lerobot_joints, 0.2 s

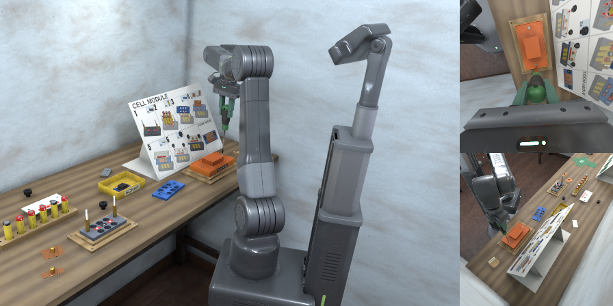R joints 61 29 61 0 89 59, 259 -494 1041, 0 0 -100, 87 -49 0, 31. Torso joints 342. Base. Camera 15 1059 1587, 12 -90 -41, -98 -17 8
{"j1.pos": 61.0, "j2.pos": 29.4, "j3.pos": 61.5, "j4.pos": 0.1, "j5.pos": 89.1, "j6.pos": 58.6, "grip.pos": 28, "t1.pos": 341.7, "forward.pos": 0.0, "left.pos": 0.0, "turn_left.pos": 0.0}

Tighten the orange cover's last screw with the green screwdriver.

{"j1.pos": 61.0, "j2.pos": 29.2, "j3.pos": 61.7, "j4.pos": 0.2, "j5.pos": 88.7, "j6.pos": 30.6, "grip.pos": 20, "t1.pos": 341.8, "forward.pos": -0.1, "left.pos": 0.0, "turn_left.pos": 0.0}
